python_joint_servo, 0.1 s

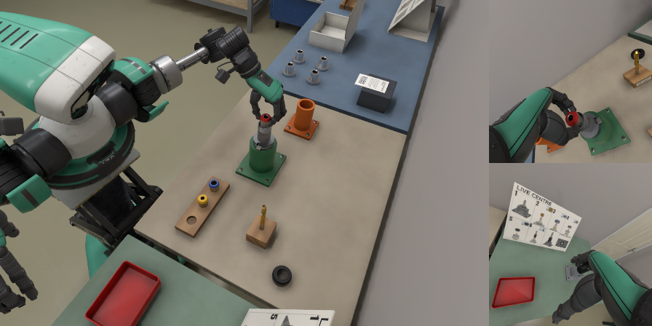R joints 155 63 -87 105 -87 115 -122, 414 -294 1234, 0 0 -100, 93 -36 0, 96, tips 15 -12 123, 21 106 124, 4 106 125, -13 107 122, -28 104 102. L joints 121 80 -71 120 82 -98 49, 461 326 1092, -1 0 -100, -98 -22 1, 24, tips 14 -28 124, 24 -67 125, 6 -66 125, -10 -43 56, -22 -42 51. Torso joints 172. Base. Camera 796 -253 1708, -36 52 -78, 81 59 1
right.servo_j([2.708, 1.101, -1.511, 1.838, -1.516, 2.001, -2.130])
right.gripper.move(0.096)
right.move_thumb(0.015, -0.012, 0.123)
right.move_index(0.021, 0.106, 0.124)
right.move_middle(0.004, 0.106, 0.125)
right.move_ring(-0.013, 0.107, 0.122)
right.move_little(-0.028, 0.104, 0.102)
left.servo_j([2.113, 1.389, -1.247, 2.090, 1.433, -1.702, 0.857])
left.gripper.move(0.024)
left.move_thumb(0.014, -0.028, 0.124)
left.move_index(0.024, -0.067, 0.125)
left.move_middle(0.006, -0.066, 0.125)
left.move_ring(-0.010, -0.043, 0.056)
left.move_little(-0.022, -0.042, 0.051)
torso.move(0.172)
base.move(0.000, 0.000, 0.000)

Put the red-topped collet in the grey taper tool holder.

left.servo_j([2.094, 1.407, -1.252, 2.113, 1.425, -1.681, 0.866])
left.gripper.move(0.009)
left.move_thumb(0.017, -0.049, 0.118)
left.move_index(0.023, -0.056, 0.122)
left.move_middle(0.006, -0.056, 0.121)
left.move_ring(-0.010, -0.044, 0.055)
left.move_little(-0.022, -0.041, 0.051)
